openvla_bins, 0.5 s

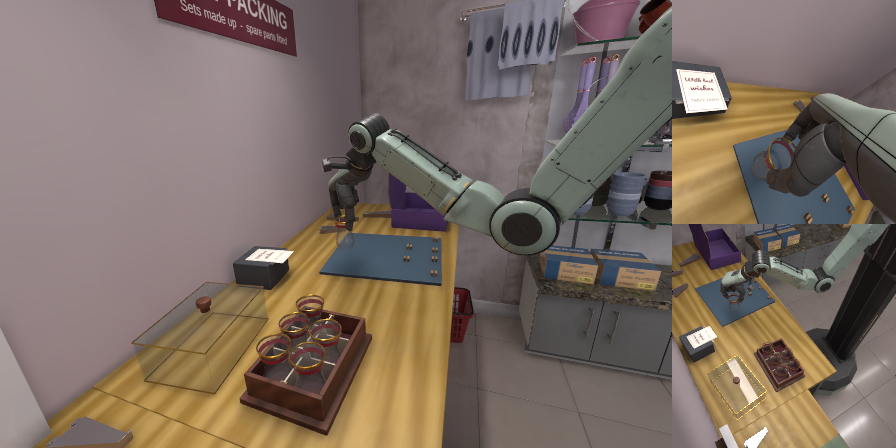R 20 -10 852, 6 94 34, -37 -30 88, 29, tips 19 22 148, 20 86 150, 8 54 76, -13 52 67. Camera 441, -6 -94 -33

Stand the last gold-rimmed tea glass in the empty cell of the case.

121 153 38 128 128 128 30 128 128 128 128 128 128 128 128 128 128 128 128
